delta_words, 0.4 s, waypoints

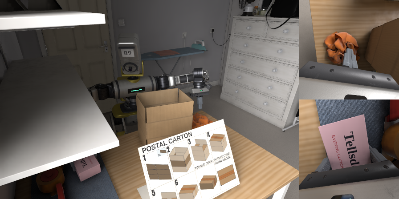R -332 693 711, 15 97 -21, -82 0 -58, 97. L 300 572 1052, 7 97 -25, -96 0 -28, 0. Base. Camera 1495, -1 44 90, 100 2 0

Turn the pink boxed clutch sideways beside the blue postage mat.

R right 1 up 23 away 17 cw 14 tipleft 1 close 12 L right 0 B500500500
